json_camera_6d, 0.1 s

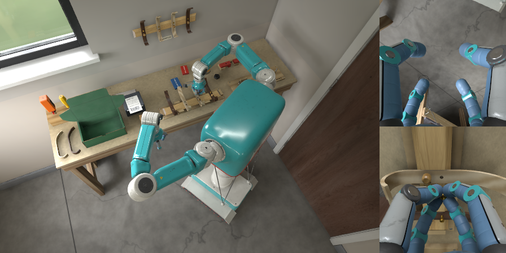R 52 -213 1583, -2 48 87, 37 -81 45, 5, tips 0 -9 122, 9 0 123, 0 10 122, -10 0 123. L -169 76 1278, -1 49 87, 90 -38 22, 56, tips 0 34 123, 35 0 123, 0 -35 123, -34 0 123. Base. Camera 1363, 1 -48 -88
{"right": {"position": [0.052, -0.213, 1.583], "rotation": [-0.928, -0.333, 0.167, 0.373, -0.809, 0.455], "gripper": 0.005, "thumb": [0.000, -0.009, 0.122], "index": [0.009, 0.000, 0.123], "middle": [0.000, 0.010, 0.122], "ring": [-0.010, 0.000, 0.123]}, "left": {"position": [-0.169, 0.076, 1.278], "rotation": [-0.444, -0.785, 0.431, 0.896, -0.383, 0.224], "gripper": 0.056, "thumb": [0.000, 0.034, 0.123], "index": [0.035, 0.000, 0.123], "middle": [0.000, -0.035, 0.123], "ring": [-0.034, 0.000, 0.123]}, "base": [0.000, 0.000, 0.000]}

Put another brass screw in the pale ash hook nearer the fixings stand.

{"right": {"position": [0.053, -0.213, 1.583], "rotation": [-0.928, -0.333, 0.166, 0.372, -0.809, 0.456], "gripper": 0.000, "thumb": [0.000, -0.006, 0.121], "index": [0.003, 0.000, 0.120], "middle": [0.001, 0.006, 0.120], "ring": [-0.005, 0.000, 0.121]}, "left": {"position": [-0.169, 0.076, 1.278], "rotation": [-0.444, -0.785, 0.431, 0.896, -0.383, 0.224], "gripper": 0.056, "thumb": [0.000, 0.035, 0.123], "index": [0.035, 0.000, 0.122], "middle": [0.000, -0.035, 0.123], "ring": [-0.034, 0.000, 0.123]}, "base": [0.000, 0.000, 0.000]}
